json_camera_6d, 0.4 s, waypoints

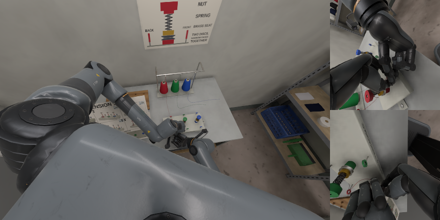R 46 147 698, -77 -49 42, -7 71 70, 0, tips 16 40 124, 24 49 124, 6 44 69, -13 41 62. L 60 119 713, -28 14 95, -96 5 -29, 3, tips 17 -33 123, 25 -60 125, 6 -44 74, -13 -40 66. Base. Head 22 62. Camera 741, 0 -47 -88
{"right": {"position": [0.046, 0.147, 0.698], "rotation": [0.639, -0.502, 0.582, -0.075, 0.713, 0.697], "gripper": 0.000, "thumb": [0.016, 0.040, 0.124], "index": [0.024, 0.049, 0.124], "middle": [0.006, 0.044, 0.069], "ring": [-0.013, 0.041, 0.062]}, "left": {"position": [0.060, 0.119, 0.713], "rotation": [0.084, 0.989, -0.118, -0.957, 0.047, -0.285], "gripper": 0.003, "thumb": [0.017, -0.033, 0.123], "index": [0.025, -0.060, 0.125], "middle": [0.006, -0.044, 0.074], "ring": [-0.013, -0.040, 0.066]}, "base": [0.000, 0.000, 0.000], "head": [0.380, 1.083]}

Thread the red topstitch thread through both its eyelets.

{"right": {"position": [0.048, 0.156, 0.693], "rotation": [0.640, -0.502, 0.582, -0.075, 0.713, 0.697], "gripper": 0.000, "thumb": [0.018, 0.044, 0.123], "index": [0.024, 0.043, 0.123], "middle": [0.006, 0.044, 0.069], "ring": [-0.013, 0.041, 0.062]}, "left": {"position": [0.063, 0.117, 0.700], "rotation": [0.084, 0.989, -0.119, -0.957, 0.047, -0.285], "gripper": 0.004, "thumb": [0.017, -0.032, 0.123], "index": [0.025, -0.060, 0.125], "middle": [0.006, -0.044, 0.074], "ring": [-0.013, -0.040, 0.066]}, "base": [0.000, 0.000, 0.000], "head": [0.379, 1.082]}
